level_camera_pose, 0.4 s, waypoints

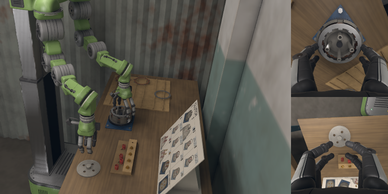R -185 853 972, 0 100 0, 10 0 99, 31, tips 18 -24 147, 18 23 146, -18 23 146, -18 -23 146. L -54 901 1362, 1 100 2, -64 -1 77, 105, tips 18 61 148, 18 -60 148, -18 -66 147, -18 66 147. Base. Camera 975, 4 51 86, 100 -8 0
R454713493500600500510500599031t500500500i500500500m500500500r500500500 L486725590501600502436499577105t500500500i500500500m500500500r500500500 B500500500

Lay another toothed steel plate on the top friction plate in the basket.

R454713493501600500510500599031m500500501r500499501 L486729590501600502436499577091t500497500i500506501 B500501500
